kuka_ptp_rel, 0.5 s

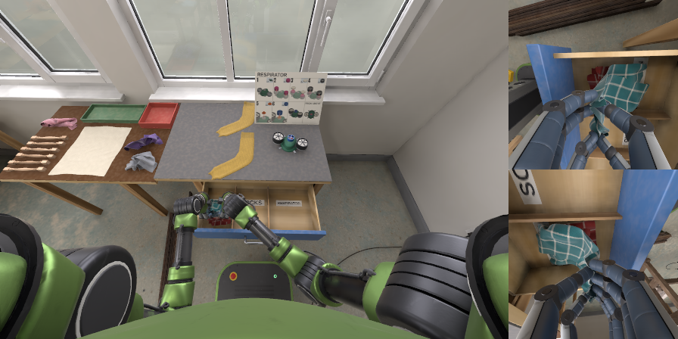R joints -48 2 92 -15 -54 -124, 400 155 748, -8 36 -93, -100 -7 6, 0, tips 0 -8 145, 12 3 146, -12 4 147. L joints 5 -18 112 11 -59 165, 398 226 741, -7 -4 -100, 99 -14 -6, 0, tips 0 10 144, 12 -2 146, -12 -2 146. Torso joints 609. Base. Head 0 57. Camera 102 1 1601, 54 0 -84, 0 -100 0

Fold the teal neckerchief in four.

R: PTP_REL {A1 -0.35, A2 -0.14, A3 -0.52, A4 -0.05, A5 0.27, A6 0.58}
L: PTP_REL {A1 0.26, A2 -0.44, A3 -0.35, A4 0.39, A5 0.56, A6 -0.46}
